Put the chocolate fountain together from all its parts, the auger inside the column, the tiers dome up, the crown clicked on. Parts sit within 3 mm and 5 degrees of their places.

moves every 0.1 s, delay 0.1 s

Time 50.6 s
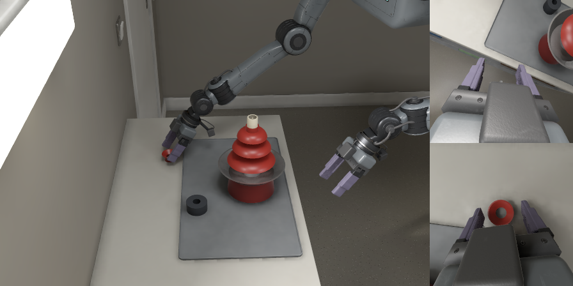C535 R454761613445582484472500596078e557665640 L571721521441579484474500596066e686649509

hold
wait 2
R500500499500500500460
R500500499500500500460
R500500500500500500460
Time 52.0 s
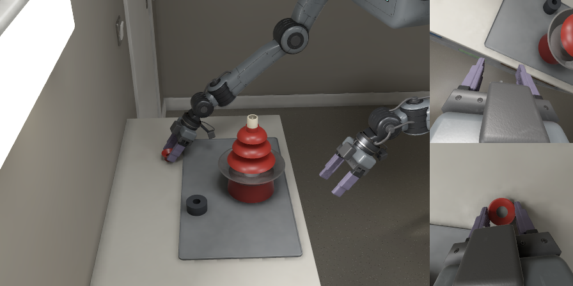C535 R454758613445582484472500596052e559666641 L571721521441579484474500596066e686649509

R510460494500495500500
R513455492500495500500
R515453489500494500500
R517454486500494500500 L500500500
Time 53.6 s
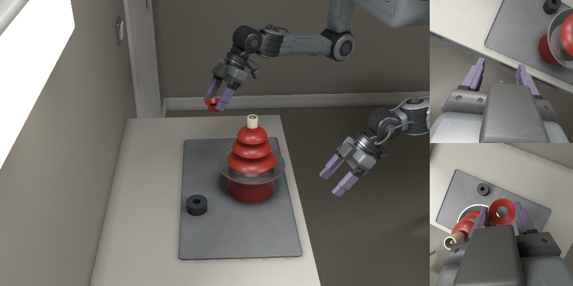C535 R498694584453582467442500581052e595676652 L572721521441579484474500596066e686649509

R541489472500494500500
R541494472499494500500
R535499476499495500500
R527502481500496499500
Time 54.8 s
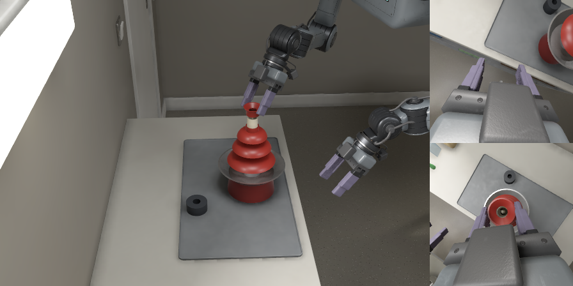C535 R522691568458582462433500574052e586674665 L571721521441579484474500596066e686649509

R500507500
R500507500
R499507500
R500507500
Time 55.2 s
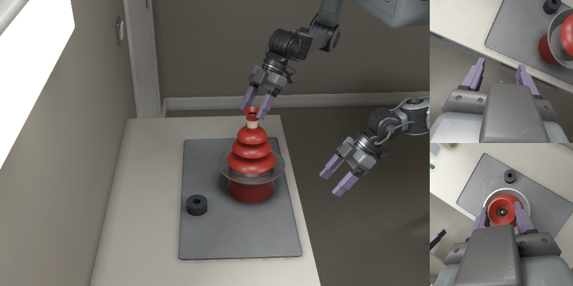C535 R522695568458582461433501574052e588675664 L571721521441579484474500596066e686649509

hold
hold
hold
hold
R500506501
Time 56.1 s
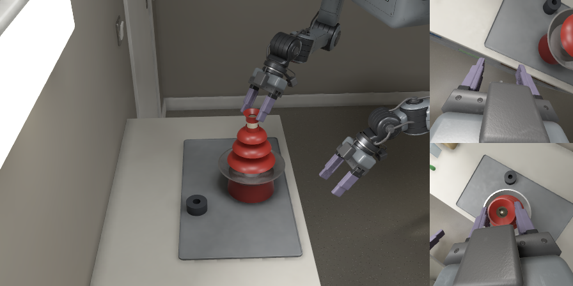C535 R522696568456580459433501574052e590674667 L571721521441579484474500596066e686649509

hold
hold
hold
R501509502502500499500
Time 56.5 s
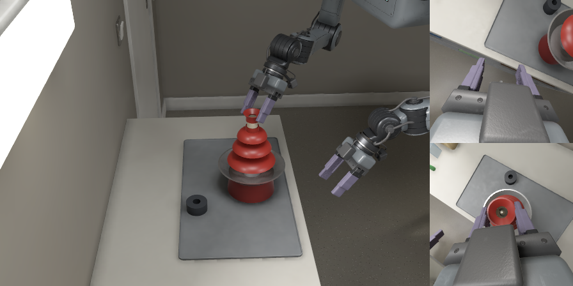C535 R522697568456580459433501574052e590674667 L571722520441579484474500596066e686649509

R500502501500500500500
R500498500
R499495499
R499494499
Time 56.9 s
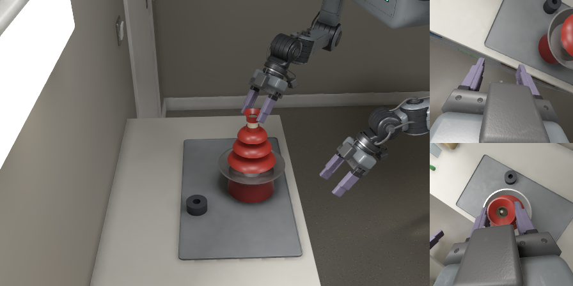C535 R522696568456580459433501574052e590675666 L572721521441579484474500596066e686649509

hold
hold
hold
R499502500
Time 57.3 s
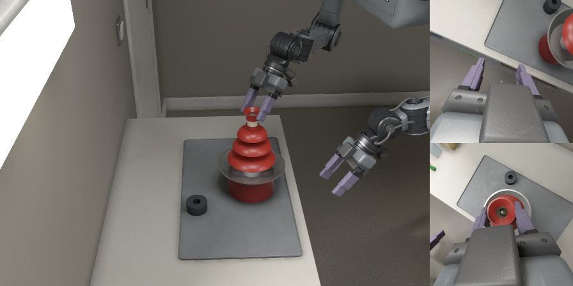C535 R522695568456580459433501574052e589675666 L572721521441579484474500596066e686649509

R499505500
R500504500
hold
hold
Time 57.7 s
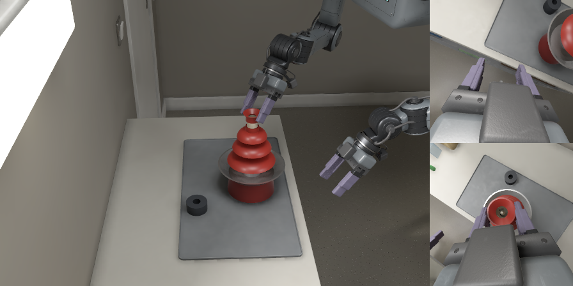C535 R521697568456580459433502574052e590675666 L571721521441579484474500596066e686649509

hold
hold
R500500500500500500528
hold
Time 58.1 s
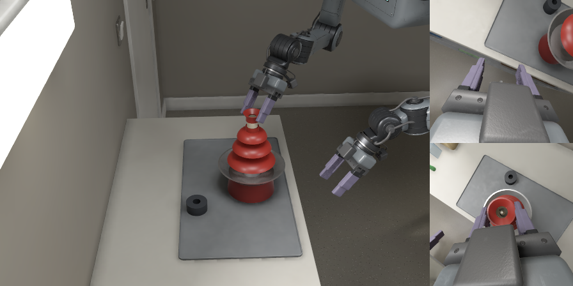C535 R522697568456580459433501574052e590675666 L571721521441579484474500596066e686649509

hold
hold
hold
hold
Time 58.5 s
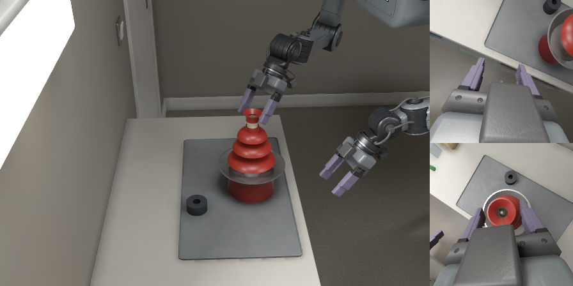C535 R521697568456580459433501574080e590675666 L571721521441579484474500596066e686649509

R502500501
R509498508
R518496517
R526495524
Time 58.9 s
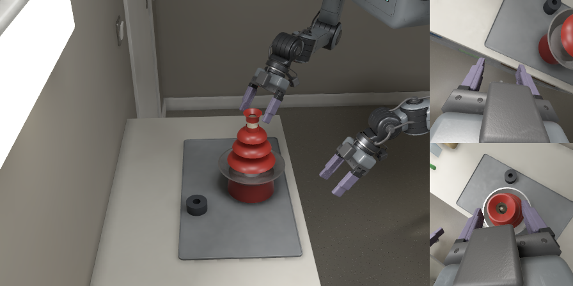C535 R527695573456580459433501574080e590674672 L572721521441579484474500596066e686649509

R529494526
R525494522
R519495516
R510498509e487491515
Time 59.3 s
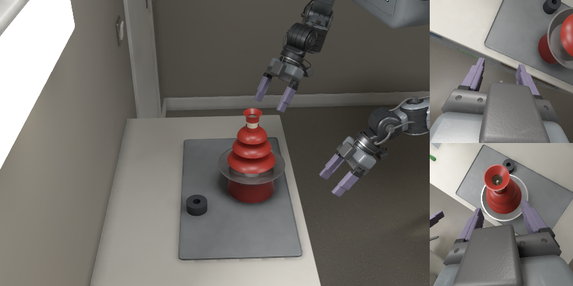C535 R537693581456580459433501574080e583667689 L572721521441579484474500596066e686649509

Re498498504
Re501500499
hold
hold
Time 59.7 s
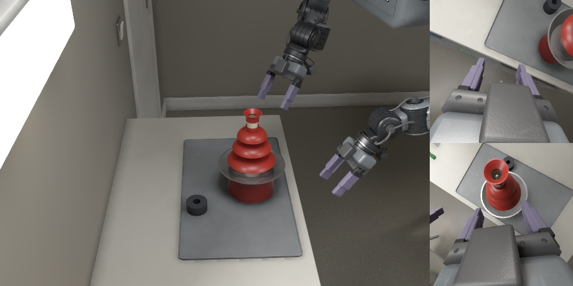C535 R537693582456580459433501574080e582666690 L571721521441579484474500596066e686649509

R500500500
hold
hold
hold
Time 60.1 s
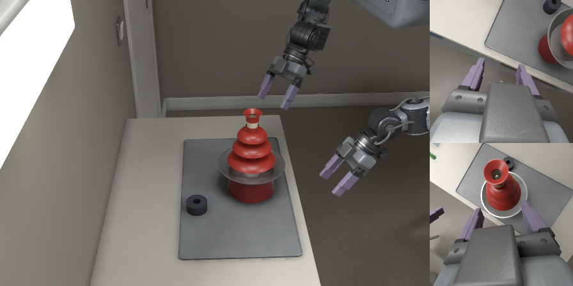C535 R537693582456580459433501574080e583666689 L571721521441579484474500596066e686649509

hold
hold
hold
hold
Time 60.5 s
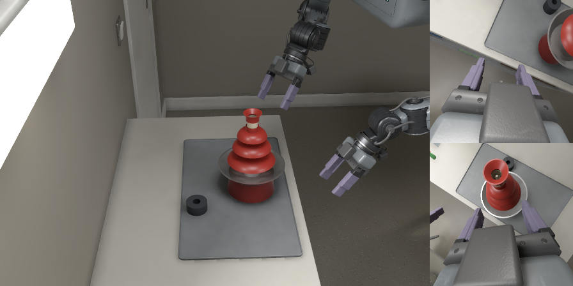C535 R537693582456580459433501574080e583666689 L571721521441579484474500596066e686649509

hold
hold
hold
hold
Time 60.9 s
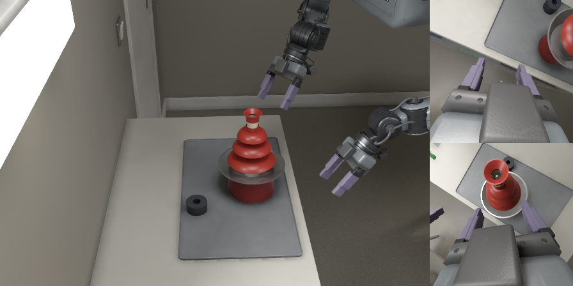C535 R537693582456580459433501574080e582666689 L571721521441579484474500596066e686649509

done
